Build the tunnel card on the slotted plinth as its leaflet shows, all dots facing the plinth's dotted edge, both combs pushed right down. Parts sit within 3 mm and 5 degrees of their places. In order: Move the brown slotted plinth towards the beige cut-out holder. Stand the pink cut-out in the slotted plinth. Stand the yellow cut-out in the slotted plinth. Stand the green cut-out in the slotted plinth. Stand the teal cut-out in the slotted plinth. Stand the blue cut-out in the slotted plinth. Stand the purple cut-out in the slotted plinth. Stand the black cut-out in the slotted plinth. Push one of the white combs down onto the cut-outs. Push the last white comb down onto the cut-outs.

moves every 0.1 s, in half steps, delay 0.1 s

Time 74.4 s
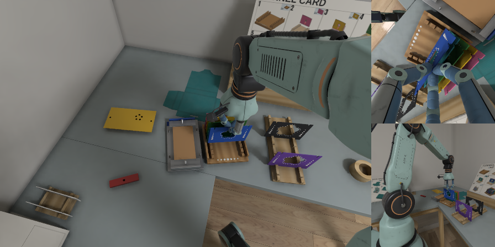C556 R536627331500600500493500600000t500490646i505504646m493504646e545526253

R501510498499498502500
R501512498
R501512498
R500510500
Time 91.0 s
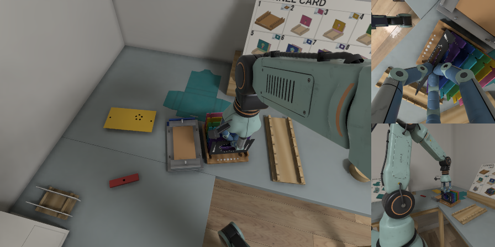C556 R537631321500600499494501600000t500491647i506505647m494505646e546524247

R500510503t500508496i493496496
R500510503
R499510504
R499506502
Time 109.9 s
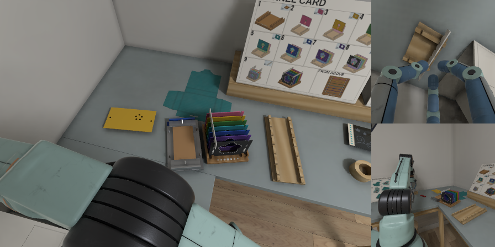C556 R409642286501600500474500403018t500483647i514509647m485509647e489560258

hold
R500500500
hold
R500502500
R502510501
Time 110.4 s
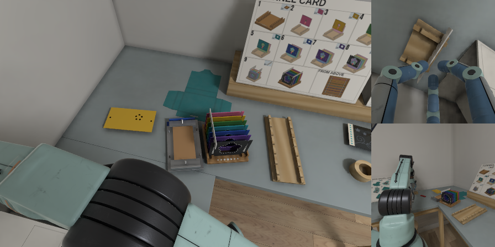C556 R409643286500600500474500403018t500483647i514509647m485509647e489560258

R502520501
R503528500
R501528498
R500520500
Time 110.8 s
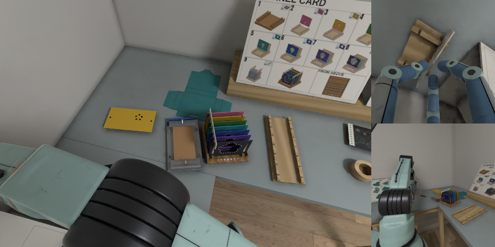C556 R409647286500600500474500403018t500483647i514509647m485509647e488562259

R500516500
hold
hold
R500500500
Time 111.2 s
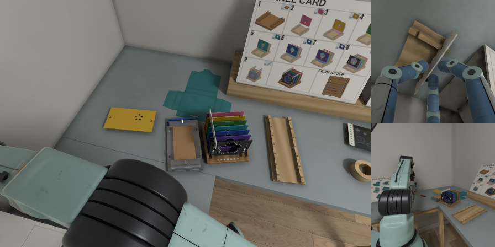C556 R409650286500600500474500403018t500483647i514509647m485509647e488562259

hold
Rt500505500i495497500m505497500
hold
Rt500506500m505497500
Rt500505500i495497500m505497500
Rt500505500i495497500m505497500
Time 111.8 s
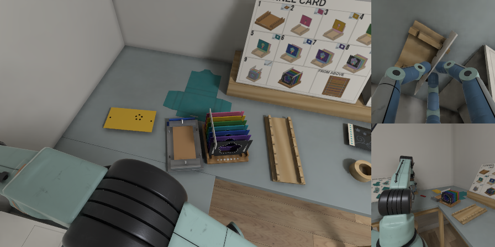C556 R409650286500600500474500403007t500488647i510506647m490506647e488562259

Rt500502500i495497500m505497500
Rt500503498i497498498m503498498
R500496500t500506496i494496495m506496495
R500492500t500509495i491494493m509494493
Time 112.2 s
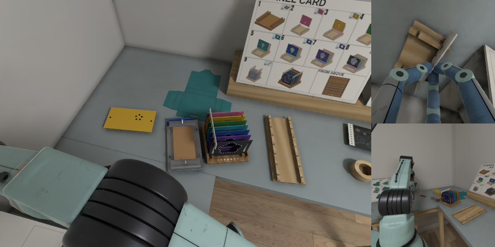C556 R409650286500600500474500403002t500490647i507505647m493505648e488562259

R500480500
R502464501i493494495m508494495
R514442505500504500500t500507497
R532426511500508500500
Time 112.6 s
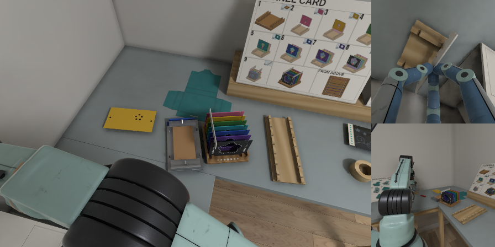C556 R409644286500600500474500404000t500491646i506504646m494504646e490559258

R556426521500514500500
R576436528500520500500
R590448533500524500500
R596460535500524497500
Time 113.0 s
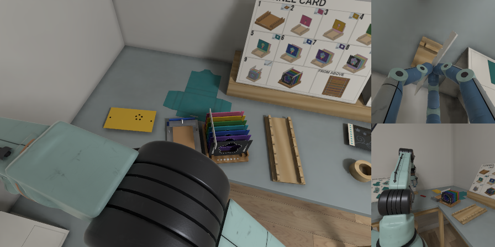C556 R423629291499600500462500407000t500491647i506504646m494504646e504545258

R600468535500524497500
R599474534500526497500
R602478537498526499500m507493495
R602482537500526500500
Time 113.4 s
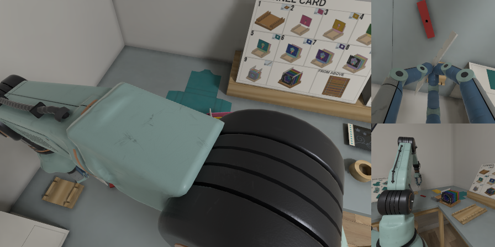C556 R444622298500600500445500416000t500491647i506504646m494504646e519535257

R604484538501526498500
R602488537500526497500
R602490537500526497500t500508496i494494496
R602490537500526497500
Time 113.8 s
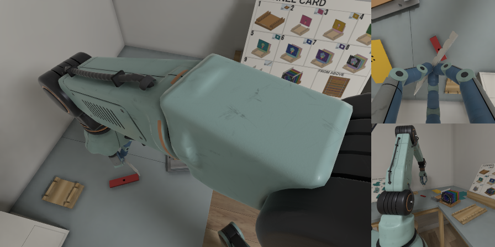C556 R470619307499600500428499431000t500491647i506504646m493504646e533529254

R604492538501526498500
R604494538501526498500
R604494538500526497500
R602496539500526497500
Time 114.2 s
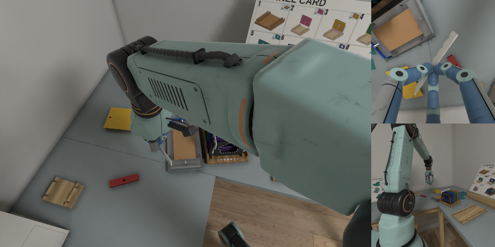C556 R492617315499600500416499446000t500491647i506504646m494504646e541526250

R604498538501526498500
R604498538501526498500
R604498538500526497500
R604500538500526497500
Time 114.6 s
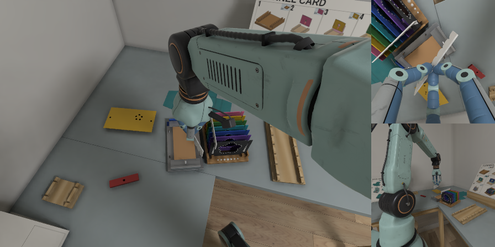C556 R512617322499600500408499462000t500491647i506504646m494504646e545525248

R604502538501526498500i495493496m506493496
R605502539501526498500
R602508539500526497500
R595514536500524497500
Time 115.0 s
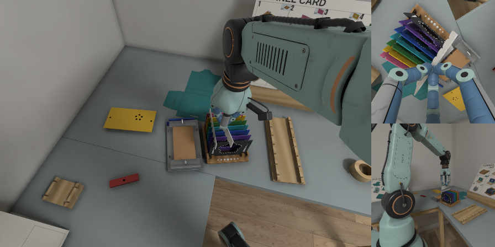C556 R534617330499600500402499481000t500490647i507504646m494504646e546525251

R572522527501518498500i492495495m509495495
R544524517501512498500
R520516510
R505506504
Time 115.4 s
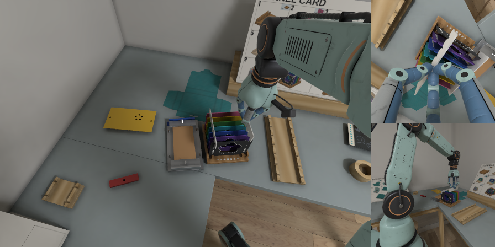C556 R548622335499600500400499493000t500491647i506504646m494504646e547526255

R500502500501500498500
hold
R500500500501500498500
R497504500502500497500
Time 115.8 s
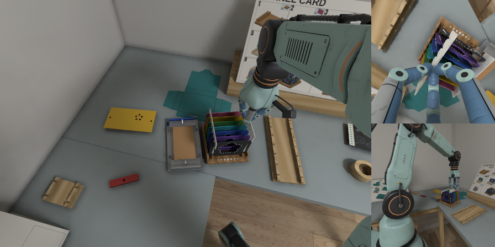C556 R548622335500600500400500493000t500491647i506504646m494504646e547526255

R496510499501500496500
R497512500501500496500
R499512502
R500510500
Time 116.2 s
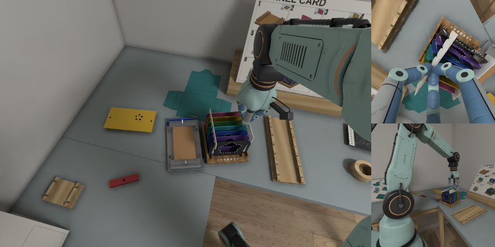C556 R548624336503600501400503493000t500491647i506504646m494504646e547526255

R500510500
R500512500
R500512500
R500510500
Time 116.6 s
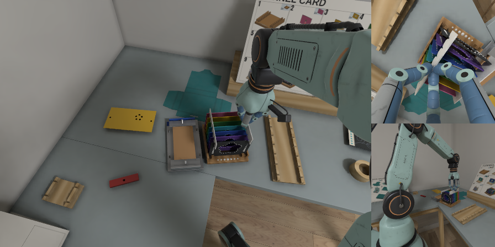C556 R548626336503600501400503493000t500491647i506504646m494504646e547527256

R500510500
R500512500i492494495m508493494
R500512500
R500510500
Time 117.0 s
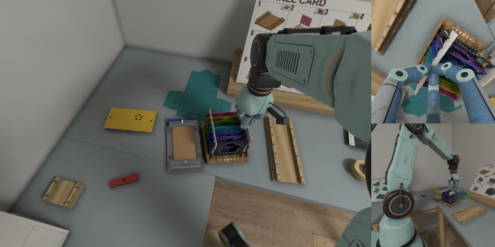C556 R548629335503600501400503493000t500491647i506504646m494504646e547527257

R500506500i492495495m508495495
hold
hold
Rt500507496
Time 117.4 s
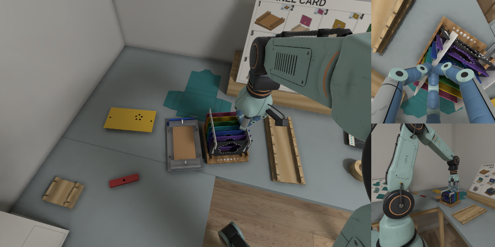C556 R548630335503600501400503493000t500491646i506504646m494504646e547527258

Rt500503499i496497498m504497498
Rt500499500i501500500m499500500
Rt500498500i502501500m498501500
Rt500497500i503502500m497502500
hold
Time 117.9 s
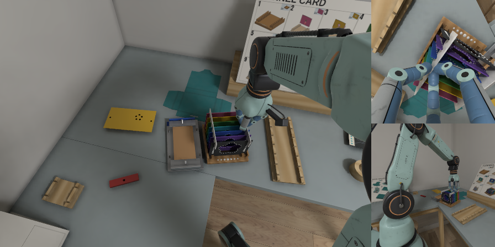C556 R548630335503600501400503493005t500488647i508506646m492506646e547527258

hold
Ri502500500m498501500
hold
R500496500
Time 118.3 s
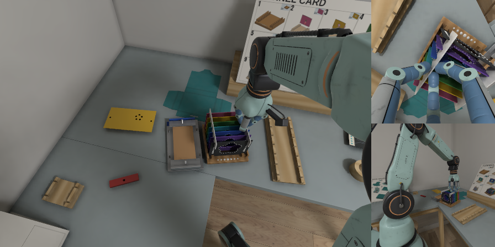C556 R548630335503600501400503493009t500487647i510506646m490507647e547527258

R500490500m499500500
R500482500
R500478500
R504484501499500502500
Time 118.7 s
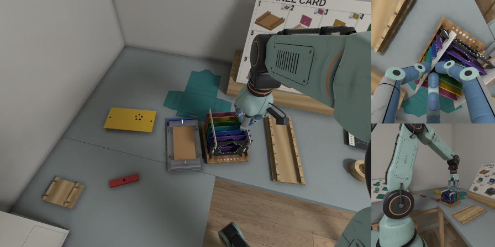C556 R548627335503600501400503493010t500487647i511506646m489507646e547527256

R514496501499500504500
R516506502498500506500
R509510501
R502510501
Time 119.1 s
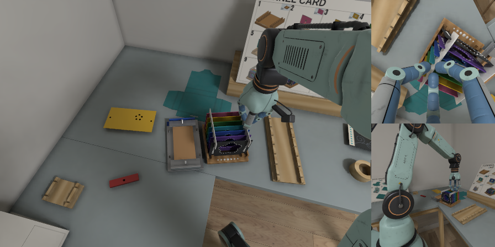C556 R550627336500600500400500493010t500487647i511506646m489507647e547527257

hold
R501492498
R501478498i501501501
R500476500
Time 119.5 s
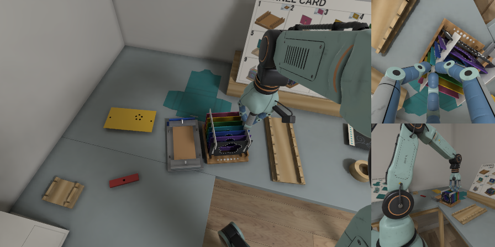C556 R550626336500600500400500493009t500487647i511506646m489507646e547527256

hold
hold
R500500500
hold
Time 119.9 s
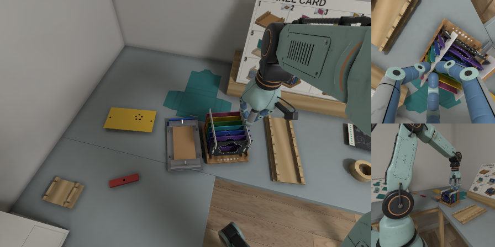C556 R550624336500600500400500493010t500487647i511507647m489507646e547527256

R500496500t500493500i506503500m494503501
R500480500t500481500i516509500m483509501
R500462500t500481500i516509500m483509500
R501440496i512507500
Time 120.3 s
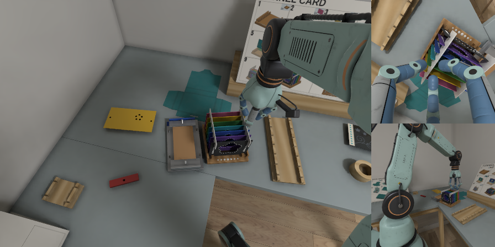C556 R550619336500600500400500493038t500472647i523513647m477513647e547526254

R500424490
R501422478
R501432468m499501500
R499450460
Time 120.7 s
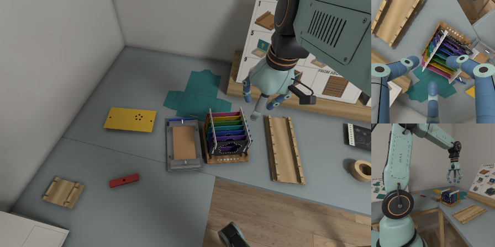C556 R550602330500600501400500493050t500467647i528516647m471516647e547524246

R500470458498500499500
R501484464
R502492474
R499498487
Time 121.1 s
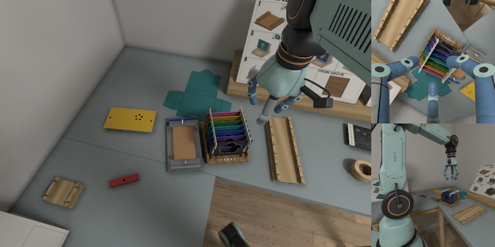C556 R550599323500600500400500493050t500467647i528516647m471516647e547522238

R500500497
hold
hold
hold
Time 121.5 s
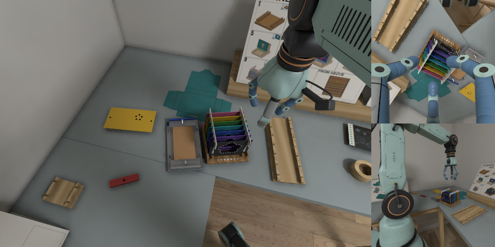C556 R550599323500600500400500493050t500467647i528516647m471516647e547522237

hold
hold
hold
hold
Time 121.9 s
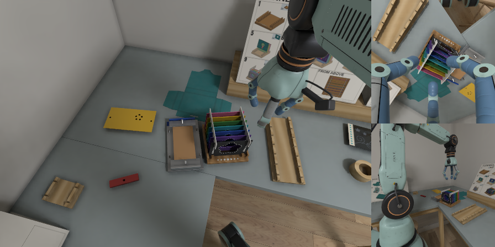C556 R550599323500600500400500493050t500467647i528516647m471516647e547522237

hold
hold
hold
hold
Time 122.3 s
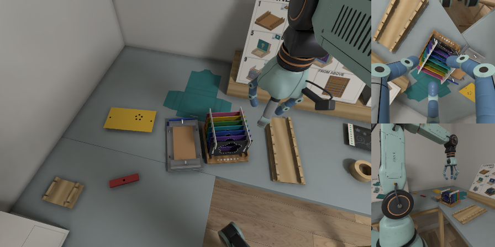C556 R550599323500600500400500493050t500467647i528516647m471516647e547522237

done
